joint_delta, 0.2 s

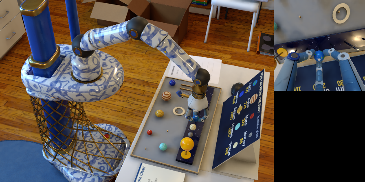R joints 8 51 -2 72 3 55 -59, 650 -89 99, 0 1 -100, 67 74 1, 24, tips 0 -21 146, 17 10 146, -17 10 147. Torso joints 518. Camera 782 -1259 1378, -24 68 -69, 95 31 -3

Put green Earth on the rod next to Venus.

R496507493499506495496486t500514494i482490490m518490490
